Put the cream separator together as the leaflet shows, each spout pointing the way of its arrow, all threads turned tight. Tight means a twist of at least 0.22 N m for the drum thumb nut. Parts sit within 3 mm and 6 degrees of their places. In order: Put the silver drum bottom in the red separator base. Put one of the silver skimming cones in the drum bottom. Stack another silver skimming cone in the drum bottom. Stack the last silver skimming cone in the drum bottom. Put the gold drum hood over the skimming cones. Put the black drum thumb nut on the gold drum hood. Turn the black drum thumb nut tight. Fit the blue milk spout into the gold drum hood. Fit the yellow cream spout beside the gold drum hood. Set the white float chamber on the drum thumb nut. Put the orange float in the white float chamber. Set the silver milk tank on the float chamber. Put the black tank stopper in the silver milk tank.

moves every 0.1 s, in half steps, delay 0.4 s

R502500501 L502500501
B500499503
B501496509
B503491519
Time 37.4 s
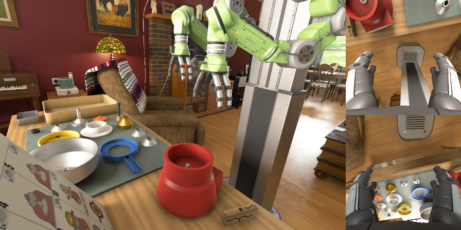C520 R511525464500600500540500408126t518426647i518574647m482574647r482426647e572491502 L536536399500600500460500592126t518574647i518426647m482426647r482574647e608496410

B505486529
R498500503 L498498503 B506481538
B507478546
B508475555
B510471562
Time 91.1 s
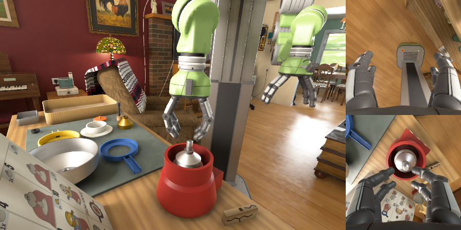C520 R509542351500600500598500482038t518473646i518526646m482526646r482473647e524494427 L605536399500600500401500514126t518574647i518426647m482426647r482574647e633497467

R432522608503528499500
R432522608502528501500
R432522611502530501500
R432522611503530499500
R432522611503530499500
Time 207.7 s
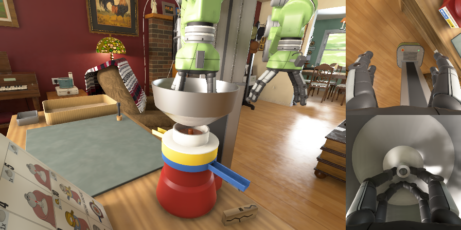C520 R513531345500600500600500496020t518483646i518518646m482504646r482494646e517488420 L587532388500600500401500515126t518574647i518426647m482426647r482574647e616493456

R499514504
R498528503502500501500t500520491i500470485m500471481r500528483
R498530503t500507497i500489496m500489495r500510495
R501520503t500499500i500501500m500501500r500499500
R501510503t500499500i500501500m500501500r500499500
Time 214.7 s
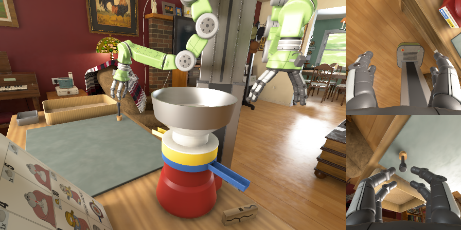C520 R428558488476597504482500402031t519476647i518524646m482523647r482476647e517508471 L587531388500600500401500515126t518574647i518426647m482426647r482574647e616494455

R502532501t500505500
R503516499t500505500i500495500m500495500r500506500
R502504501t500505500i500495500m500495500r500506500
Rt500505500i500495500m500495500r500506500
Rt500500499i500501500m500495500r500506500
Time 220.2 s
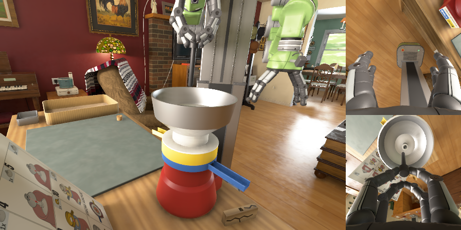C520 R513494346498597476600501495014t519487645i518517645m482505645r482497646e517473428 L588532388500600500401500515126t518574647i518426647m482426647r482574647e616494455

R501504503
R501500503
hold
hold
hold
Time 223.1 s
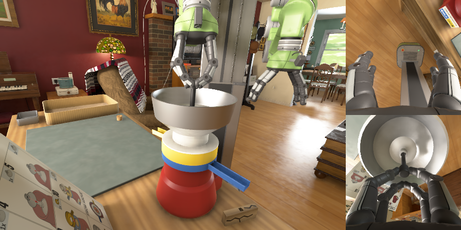C520 R512515346500597475600498495014t518487645i518517645m482505645r482497646e516488431 L588531389500600500401500515126t518574647i518426647m482426647r482574647e616494455

hold
R499512502
R501502503t500527485i500460477m500463473r500538471
R502500501t500510496i500484495m500485493r500515493
Rt500499500i500500501m500500501r500500501
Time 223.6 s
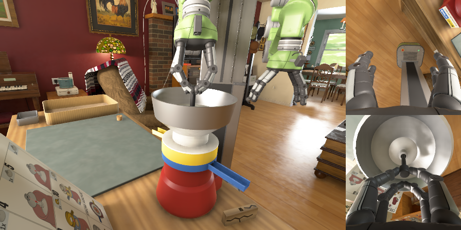C520 R512517346500597475600498495014t518487645i518517645m482505645r482497646e516488432 L588531388500600500401500515126t518574647i518426647m482426647r482574647e616494455

Ri500501500m500501500r500499500
R499502504t500499499i500501499m500501499r500499499
Rt500499499i500501499m500501498r500499498
Rt500495500i500505500m500506500r500494499
Rt500486501i500513501m500517501r500482500
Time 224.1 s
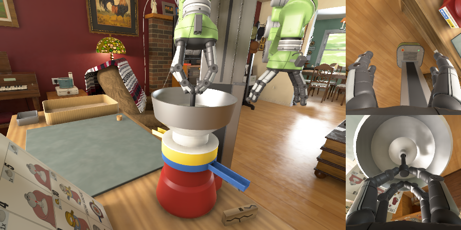C520 R513517346500597475600498495018t518485646i518519646m482508647r482494647e516488432 L587532388500600500401500515126t518574647i518426647m482426647r482574647e616494455

Ri500513501m500518501r500480501
Rt500492501i500508501
Rt500499501i500501500m500507500r500492500
Ri500497500
R502494501i500496500
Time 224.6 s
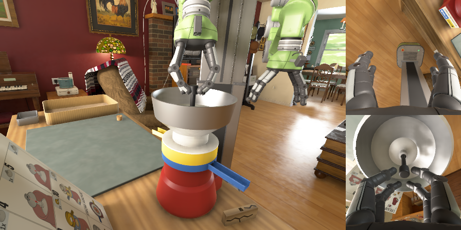C520 R512517346500597475600498495041t518473646i518530646m482521646r482480646e516488432 L587531388500600500401500515126t518574647i518426647m482426647r482574647e616494455

R501470503r500499500
R497446505
R486444515
R470456528t500497500i500502500m500503500r500497500
R443472551t500492500i500508500m500509500r500491500
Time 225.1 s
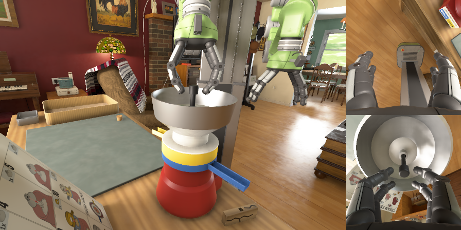C520 R513515346501597475600498495041t518472647i518529647m482528646r482473646e516487432 L587532388500600500401500515126t518574647i518426647m482426647r482574647e616494455

R421482570t500487500i500513500m500514500r500486500
R407492580t500488500i500512500m500513500r500487500
R407498580i500508500m500508500r500492500
R420500572
R433500559
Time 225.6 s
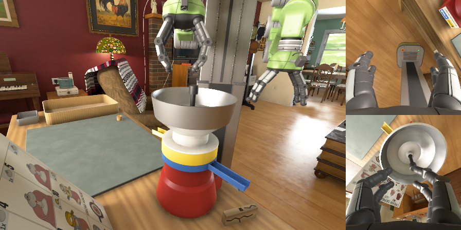C520 R501505356501597475600498495054t518465647i518535647m482535647r482465647e513483438 L587532388500600500401500515126t518574647i518426647m482426647r482574647e616494455

R450500544
R466502530
R484500518
hold
hold
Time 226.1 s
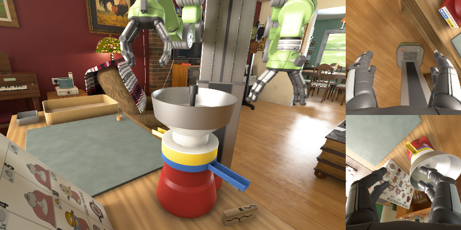C520 R481504373501597474600498495069t518457647i518542647m482542647r482457647e508483449 L587531388500600500401500515126t518574647i518426647m482426647r482574647e616494455

R502500501
hold
hold
hold
hold
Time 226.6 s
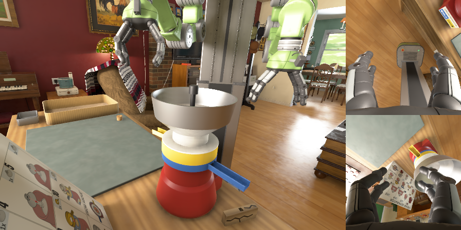C520 R479504375501597475600498495069t518457647i518542647m482542647r482457647e508483450 L587531388500600500401500515126t518574647i518426647m482426647r482574647e616494455

hold
hold
hold
hold
hold
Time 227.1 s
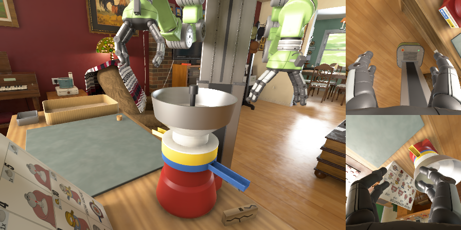C520 R479505375500597475600498495069t518457647i518542647m482542647r482457647e508483450 L587532388500600500401500515126t518574647i518426647m482426647r482574647e616494455

done
